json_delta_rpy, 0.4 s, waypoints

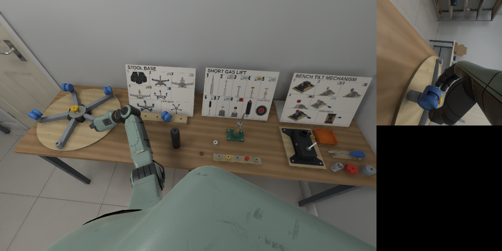R 754 -330 873, 75 -34 -58, 41 91 0, 57, tips 17 17 148, 31 93 150, 8 92 150, -13 50 70. Base. Head -61 54. Camera 66 -64 1625, 28 -51 -81, -87 -49 0

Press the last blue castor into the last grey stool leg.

{"arm": {"position": {"x": -40.8, "y": -19.8, "z": 20.4}, "rotation": {"roll": 0.0, "pitch": 0.1, "yaw": -10.7}, "grip": 0.59, "thumb": {"thumb_x": 2.0, "thumb_y": -4.0, "thumb_z": 0.0}, "index": {"index_x": 0.0, "index_y": 6.6, "index_z": 0.0}, "middle": {"middle_x": -0.1, "middle_y": 6.8, "middle_z": -0.1}, "ring": {"ring_x": 0.0, "ring_y": -2.2, "ring_z": 8.7}}}
